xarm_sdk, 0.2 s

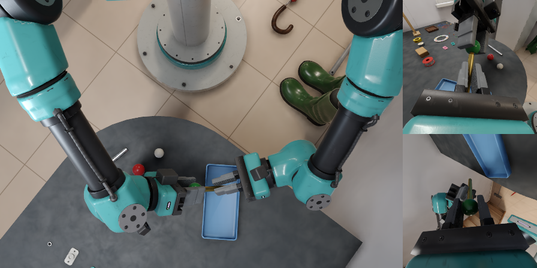R 695 4 960, 0 83 -56, -48 -49 -72, 30. L 690 62 936, 24 -96 -15, -94 -19 -28, 11. Camera 651 25 1759, -10 0 -100, 4 100 0
right.set_servo_cartesian([695.3, 3.7, 960.0, -127.9, 23.4, -17.4])
right.set_gripper_position(275)
left.set_servo_cartesian([690.5, 62.1, 936.5, -118.3, -71.8, -139.0])
left.set_gripper_position(100)

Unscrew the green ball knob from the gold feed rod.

right.set_servo_cartesian([695.3, 2.7, 960.9, -127.4, 23.5, -17.1])
right.set_gripper_position(384)
left.set_servo_cartesian([690.2, 62.4, 936.2, -118.4, -71.9, -138.9])
left.set_gripper_position(0)
